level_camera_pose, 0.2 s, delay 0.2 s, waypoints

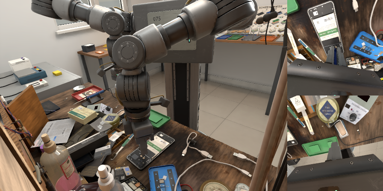R -107 333 636, 0 100 0, -68 0 73, 0. L -44 382 382, -1 100 0, 26 0 -97, 8. Base. Camera 425, -5 47 88, 99 11 0
R473583409500600500432500573000 L489595345499600500526500403008 B500500500

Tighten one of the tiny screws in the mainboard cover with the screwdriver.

R473583409500600500431500573000 L489596345500600500441500419000
